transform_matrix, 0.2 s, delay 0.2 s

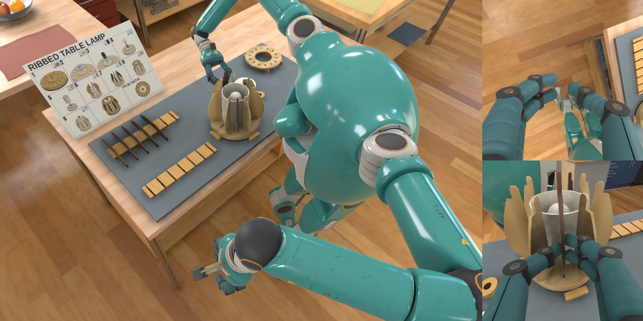R 260 -386 153, -19 92 -35, 98 22 3, 0, tips 0 -8 145, 12 8 147, -12 8 146. L 428 338 294, 21 -20 -96, 10 -97 22, 13, tips 0 16 146, 12 -15 147, -12 -14 147. Base. Camera 458 537 953, -17 -56 -81, -97 26 2
right matrix: -0.100 0.976 -0.195 0.260 0.336 0.217 0.916 -0.386 0.937 0.026 -0.349 0.153; gripper: 0.000; thumb: 0.000 -0.008 0.145; index: 0.012 0.008 0.147; middle: -0.012 0.008 0.146
left matrix: 0.973 0.097 0.208 0.428 0.139 -0.971 -0.196 0.338 0.183 0.220 -0.958 0.294; gripper: 0.013; thumb: 0.000 0.016 0.146; index: 0.012 -0.015 0.147; middle: -0.012 -0.014 0.147
base: 0.000 0.000 0.000

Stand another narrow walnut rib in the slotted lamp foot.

right matrix: -0.100 0.976 -0.195 0.260 0.336 0.217 0.916 -0.386 0.936 0.026 -0.350 0.149; gripper: 0.001; thumb: 0.000 0.005 0.139; index: 0.012 -0.002 0.142; middle: -0.012 -0.001 0.142
left matrix: 0.973 0.097 0.208 0.428 0.139 -0.971 -0.196 0.338 0.183 0.220 -0.958 0.295; middle: -0.012 -0.014 0.146
